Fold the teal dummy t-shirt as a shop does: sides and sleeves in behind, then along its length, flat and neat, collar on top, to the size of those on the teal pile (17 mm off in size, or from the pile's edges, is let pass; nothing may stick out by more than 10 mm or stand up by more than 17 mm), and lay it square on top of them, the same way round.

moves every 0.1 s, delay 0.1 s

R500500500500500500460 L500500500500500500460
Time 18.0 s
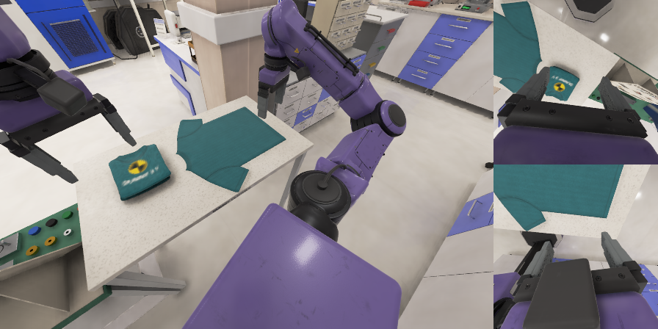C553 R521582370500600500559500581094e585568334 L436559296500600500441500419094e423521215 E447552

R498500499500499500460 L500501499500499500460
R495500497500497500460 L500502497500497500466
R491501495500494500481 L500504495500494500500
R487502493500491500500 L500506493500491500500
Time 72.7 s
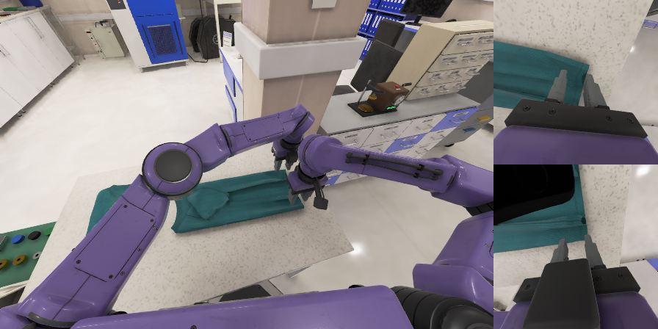C550 R543623314500600500597500523035e621568283 L535623347499600505597500523034e469561293 E495550

Le497509503
Le497515505
Le495516504
Le496518504
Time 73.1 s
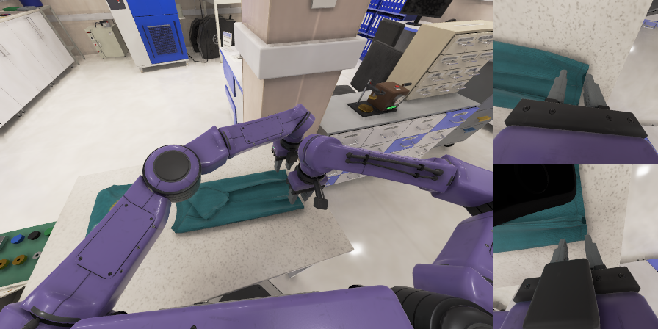C550 R543623314500600500597500523035e621568283 L535623347499600505597500523034e468565295 E495550

R500501500 L500502500
R501504502 L502505499e501513501
R503509503500499500500 L503509499
R504513504 L505513499500499500500
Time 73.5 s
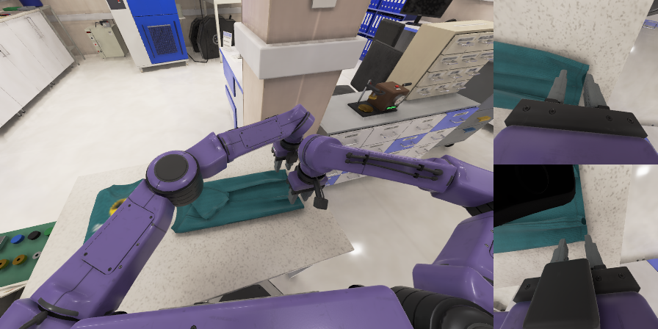C550 R544624315500600500597500524035e621568283 L535624347499600505597500523034e468569295 E495550

R503516503499498501500e503511498 L504516500
R502517502 L502517500
R500516501500499500500 L500516500
R500515500 L500514500
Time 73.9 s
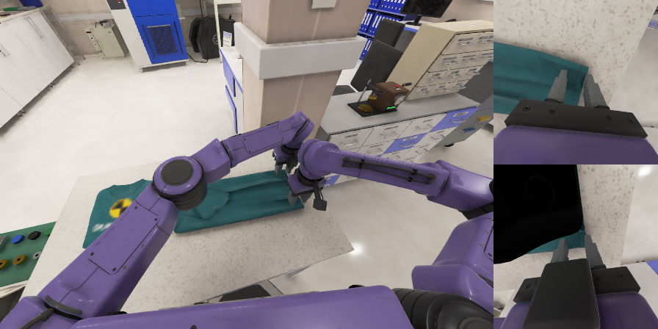C550 R544630315499600499597501525035e622572282 L536630346498600505597500524034e469573295 E495550

R499511500 L500510500
L500506500
hold
hold
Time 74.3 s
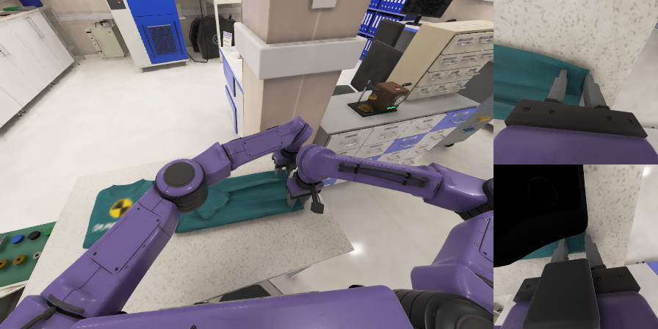C550 R544633315500600500597500525035e621573283 L536633346499600505597500524034e469574295 E495550

hold
R500501500 L500501500
R500502500 L500502500
R500503500 L500503500
R500503500 L500504500
R500503500 L500504500
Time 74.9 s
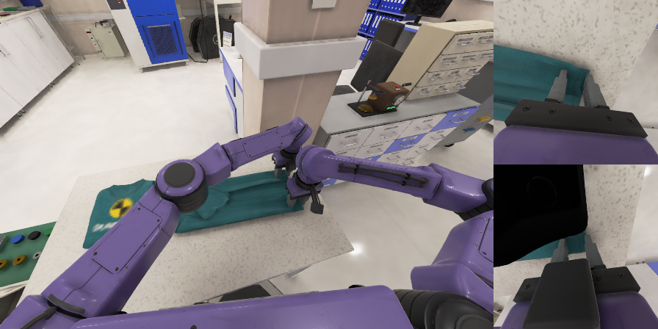C550 R544633316500600500597500525035e621573283 L536633347499600505597500524034e469574295 E495550

R500503500 L500504500
R500503500 L500504500
R500503500 L500504500
hold
hold
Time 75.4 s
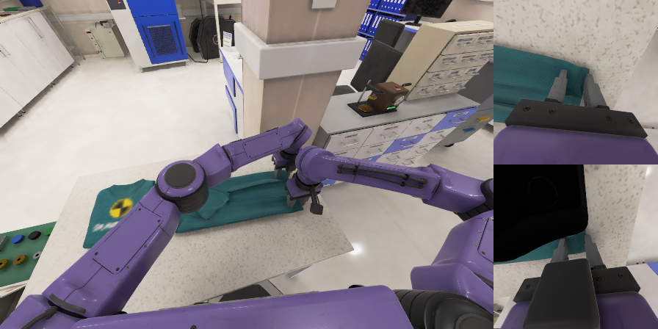C550 R544634316500600500597500525035e621573283 L536634347499600505597500524034e469575295 E495550

hold
R500503500
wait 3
R500503500499500500490 L500504500500500500490
R498502499 L498504500
R496503499 L495503500
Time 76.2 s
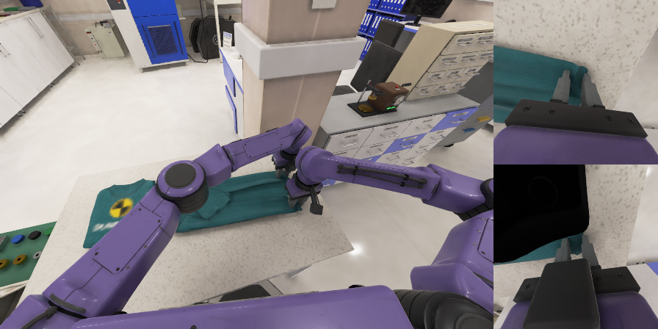C550 R544634316500600500597500525025e621573283 L536634347499600505597500524024e469575295 E495550

R496503499 L495503500
hold
R498502500 L498504500
L499504500499500500504
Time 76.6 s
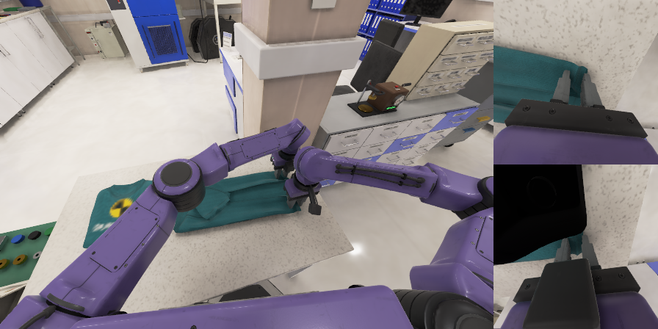C550 R543634315500600500597500525025e621573284 L535634346499600505597500524024e467575296 E495550

hold
L499503501500500500497
L499503501500500500500
hold
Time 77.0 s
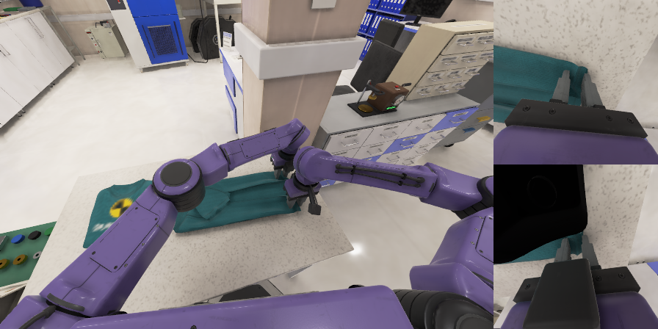C550 R543634315500600500597500525025e621573284 L535634346499600505597500524025e467575296 E495550

hold
hold
R499502500500500501490 L499504501500500500490
R497503500 L497504500
R496503499 L496503500
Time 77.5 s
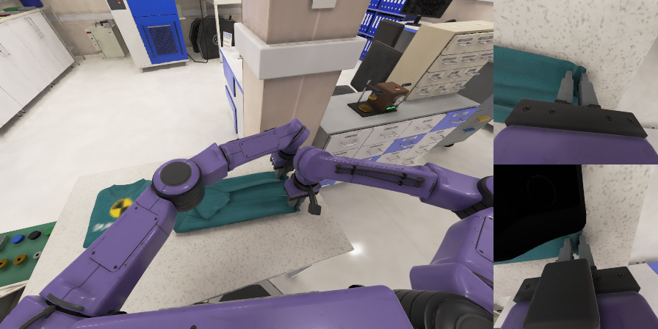C550 R543634315500600500597500525015e621573284 L535634346499600505597500524015e467575296 E495550

L496503500
R497502500
L498504500
hold
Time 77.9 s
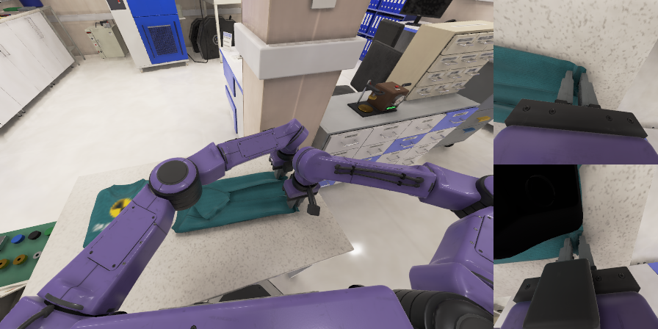C550 R542634315500600500597500525015e620573285 L534634346499600505597500524015e465575297 E495550

hold
hold
R499503500500500500492 L498504501500500500493
R497503500500500500492 L497504500500500500493
R497502499500500500495 L497503500
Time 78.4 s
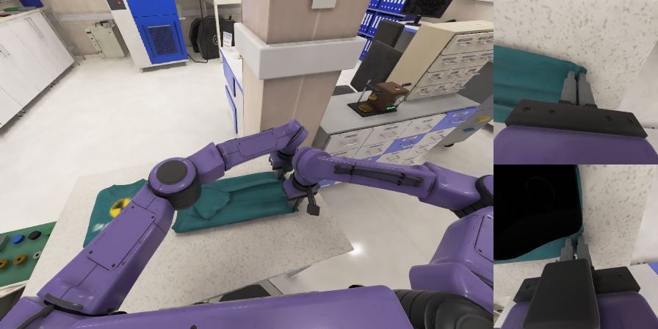C550 R542634315500600500597500525008e620573285 L534634346499600505597500524007e465575297 E495550

hold
R498503500 L498504501
R499503500
hold
hold
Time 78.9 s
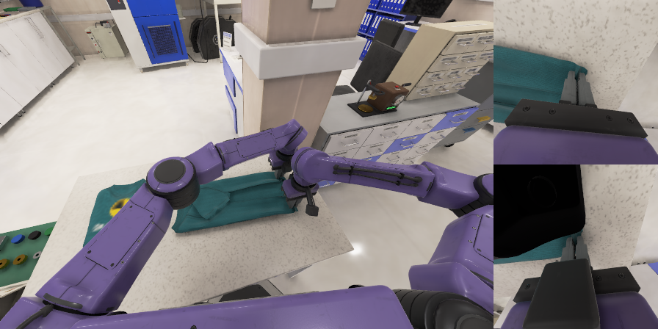C550 R541634315500600501597500525007e620573286 L533634346499600505597500524007e464575297 E495550

R499499500 L499500501
R499495500 L499496501
R498490500 L498491501
R498484500 L498485500
R496479499 L496478499500500500495
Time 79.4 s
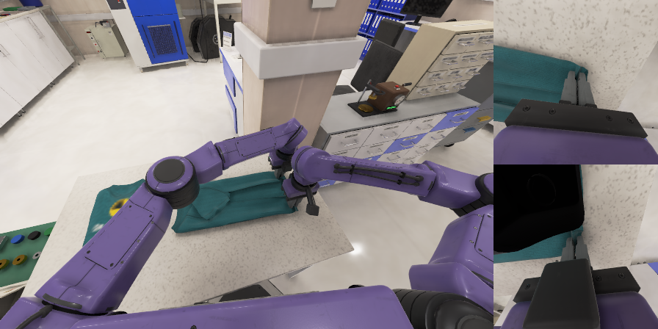C550 R541632314499600500597501525007e619571285 L533633346499600505597500525007e463573297 E495550

R494475499 L495474498499500500500
R491471498 L491471498
R488468498e491486508 L487469497
R483467497499501500500 L483467497
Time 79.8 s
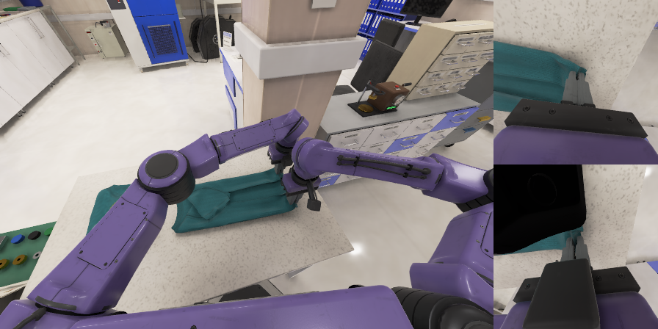C550 R539623314499600500597501525007e618566287 L531624345499600505597500524003e460568298 E495550

R479467496 L479467495
R476469495 L476468495499500500500
R473470494 L473469494
R470472494e474479517 L470472494
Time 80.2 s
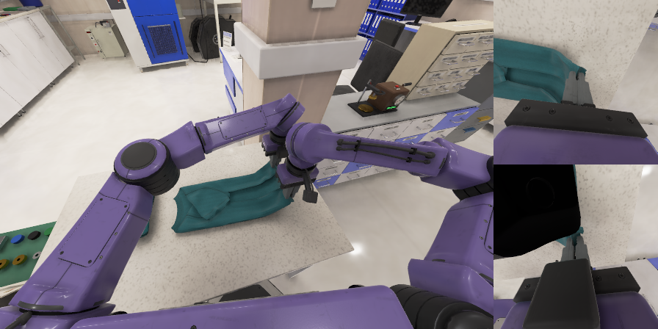C550 R532612313499600500597501525007e612559291 L524613344499600504597500524003e451561299 E495550

R467474493e472479517 L468474493
R464477493e469480517 L465476492499500500500
R462479492e467480516 L462479491
R460482492e464482516 L460481491
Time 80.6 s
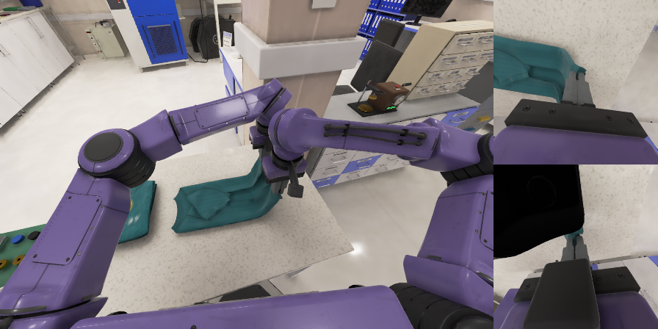C550 R520603310500600499597501524006e602552297 L513604341499600504597500525003e438556298 E495550

R459484491e462483515 L458484491
R458488491e460485514 L457487491499501500500
R457490490500500500490e459486512 L457491491
R456494490e458488511 L456494490498500501500
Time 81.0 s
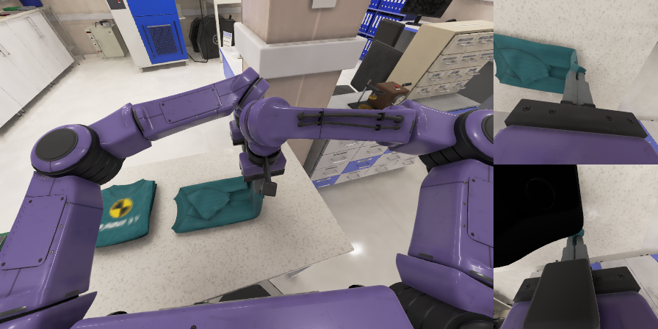C550 R506598307500600499597500525006e588547302 L499598338500600504597499524003e424554296 E495550

R455496490e457490509 L456497490
R455499490e457493508 L455499490
R456502490e457497507 L456503490499500500500
R456506491500501501500e458499505 L456506491
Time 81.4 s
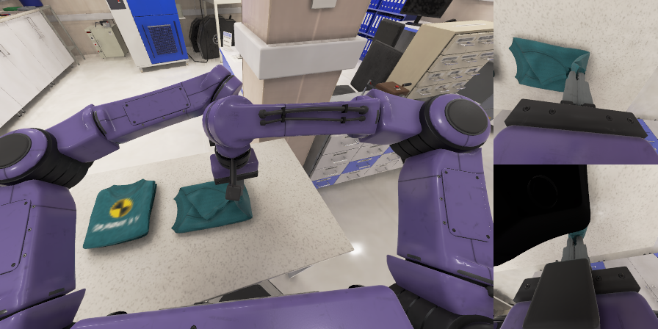C550 R491597304500600499597500524005e573544304 L484597335499600503597500524003e410554291 E495550

R457509491e458501504 L457509491
R459512492e460504503 L459512491
R461514491e461506502 L461514491499500500500
R463518491e463509501 L463517492
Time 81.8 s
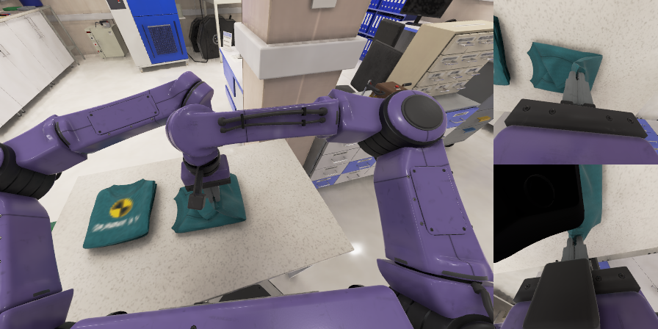C550 R478599301500600499597500524005e562544305 L471600332500600502597500524003e401556286 E495550

R465520492e465510500 L465519492
R467523493e467513500 L467522493
R470524494e470514500 L470524493499501501500
R473526495e473516500 L473526494
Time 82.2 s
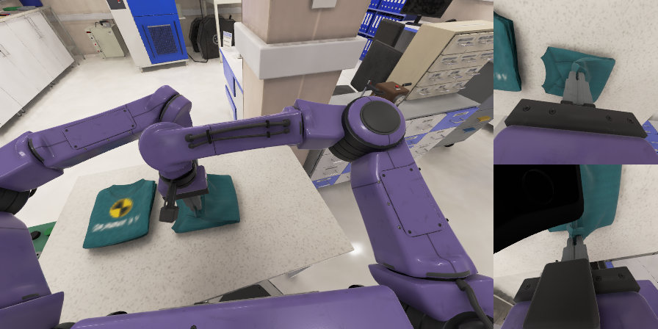C550 R465607298500600499597500524005e547548305 L457607329500600501597500524003e389561278 E495550

R476528496e476516499 L476527495499500500500
R480530496e479517499 L480529495
R484530496e483517500 L483529496
R488528497e487517501 L487527497
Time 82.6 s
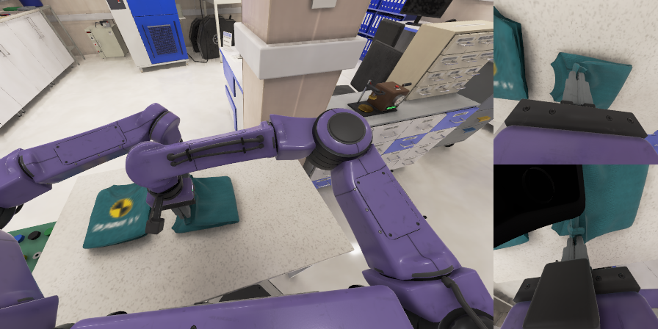C550 R457616296500600499597500524005e539553305 L449616327500600500597500524003e384565273 E495550

R492526499500501500500e490515501 L491525498
R495523499e493513501 L495522498
R497519499 L497519499
R498515500 L498515500499500500500
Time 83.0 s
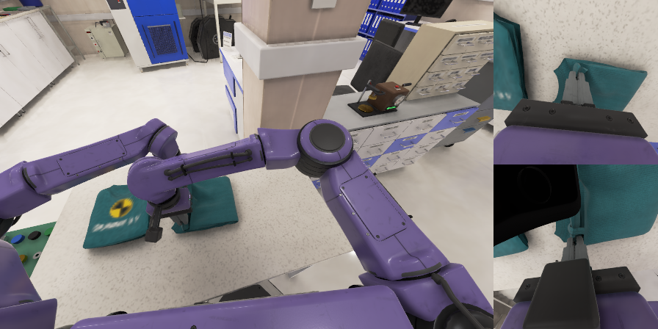C550 R454624295500600499597500523005e536557305 L446624326500600500597500524003e383568272 E495550

R499511499 L499511500
R500507500
L500503500
hold
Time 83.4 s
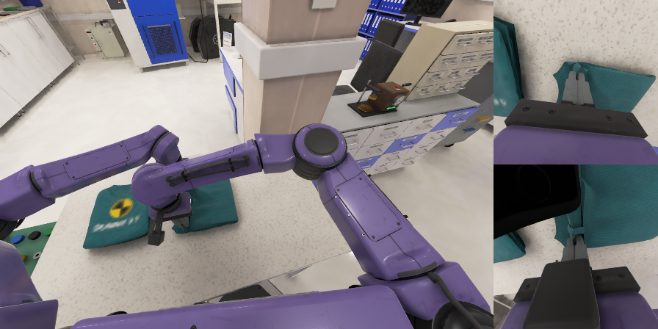C550 R453629295500600499597500523005e535560305 L446629326500600499597500524003e382570272 E495550

hold
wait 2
R499499499500500500540 L499500499500500500540
R497499499501500500500 L498499499501501500540
R496499498 L496499499501501500539
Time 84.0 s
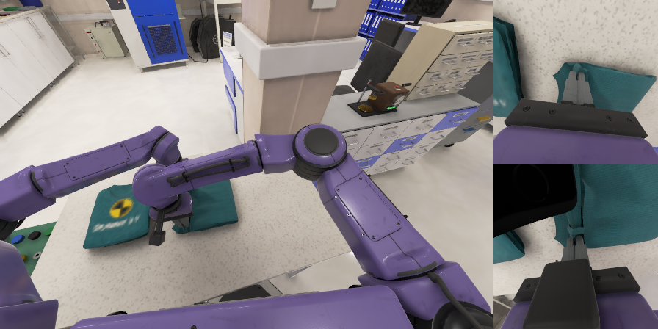C550 R453629295500600499597500523005e535560305 L445629326500600499597500524021e382570271 E495550

R495499498 L495499499
R496499498 L495499498
R496499499 L496499498
hold
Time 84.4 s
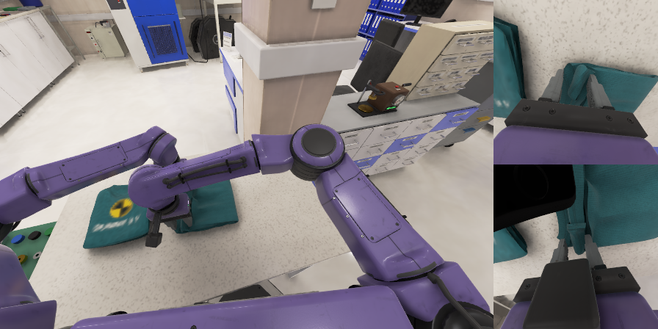C550 R452629295500600500597500523045e534559304 L444629326500600500597500523045e381570270 E495550

hold
hold
hold
R498500500501499500491 L498500500500500500491
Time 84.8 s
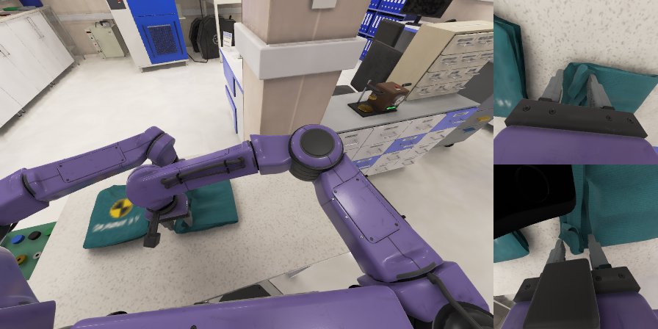C550 R451628295500600500597500523045e533559304 L443629326500600500597500523045e381570270 E495550

R496500499 L496501499
R493501499 L494501498
R491501499 L492501497
R490502499500500501500e491505497 L491501496
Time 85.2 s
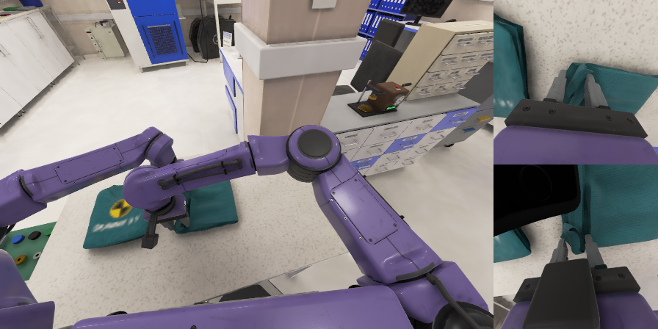C550 R449629294500600501597500524036e531559303 L442629325500600500597500523036e380570268 E495550

R489501498e492506497 L489501496
R489501498e491507497 L489501496
R489500498 L489501496
R489501498 L490501496
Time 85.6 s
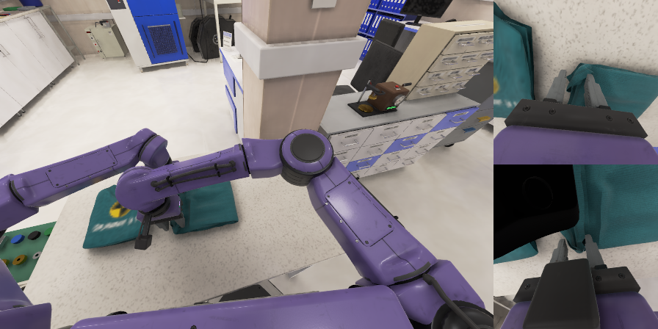C550 R445629294500600501597500524036e528561302 L438629324500600500597500523036e378570265 E495550

R489501498 L490501497
R491501498 L491500498
R493500499 L493500498
hold
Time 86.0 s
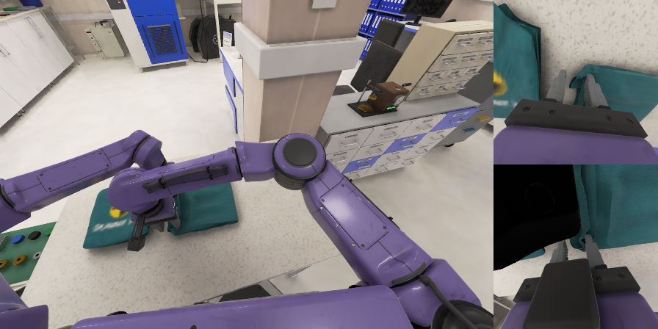C550 R442629293500600500597500524036e525562300 L435629323500600500597500523036e377570262 E495550

hold
hold
hold
R500500499500500500496 L499500500500500500495
R499500499500500501500 L498500499499500501500
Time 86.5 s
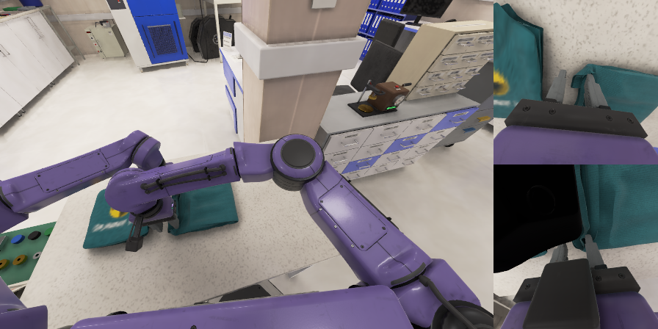C550 R442629293499600501597500524032e525562300 L434629323500600500597500523033e376570262 E495550

R497500499499500502500 L496500499499499502500
R495500499499500503500 L495500498499499503500
R493500499498500504500 L493500497499499504500
R492500498498500505500 L492500497498500505500
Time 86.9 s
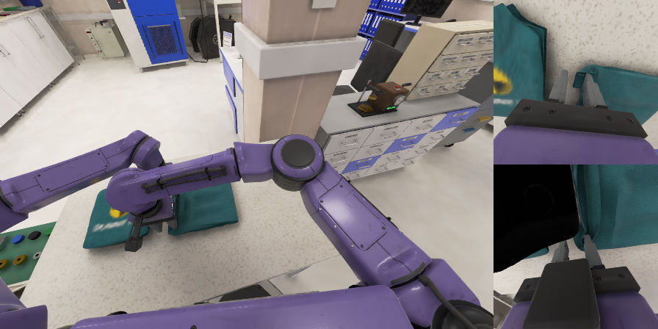C550 R440629293497600499597503524032e525562300 L433630322497600499597503524031e376570262 E495550

R491499498498500506500 L491500497498500506500
R491499498498500506500 L491500497498500506500
R492500498498501505500 L491500497498500506500
R493500498499501504500 L492499497
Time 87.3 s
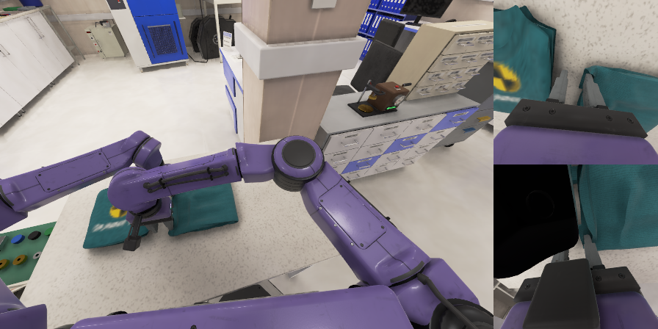C550 R437629292491600497597510523032e525563301 L430630321491600497597509524031e377569262 E495550

R494500499499500504500 L494500497499500504500
R496500499e502506502
L499500499
hold
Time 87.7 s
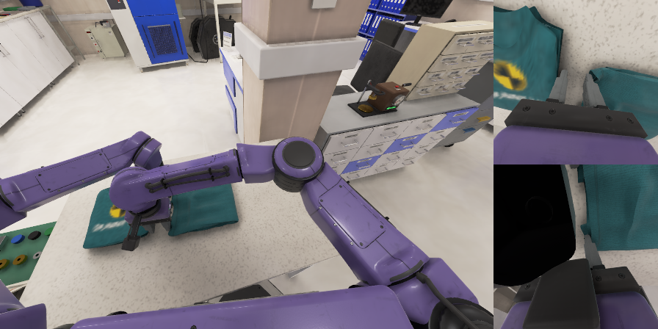C550 R436629292487599496596514523032e526564301 L428630320487599496596514523031e377568263 E495550

hold
hold
hold
R501498500500500499508 L501497500500500499509
R502496500 L502495501
